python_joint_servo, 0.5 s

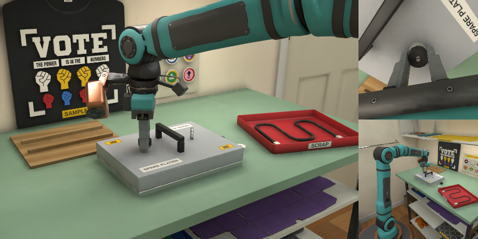R joints -16 5 101 0 74 -41, 679 178 72, 0 0 -100, -84 55 0, 29. Camera -69 590 432, 78 -53 -34, -56 -83 2
arm.servo_j([-0.281, 0.094, 1.758, -0.001, 1.288, -0.707])
arm.gripper.move(0.029)

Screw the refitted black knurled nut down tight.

arm.servo_j([-0.281, 0.094, 1.759, 0.000, 1.288, 0.531])
arm.gripper.move(0.001)
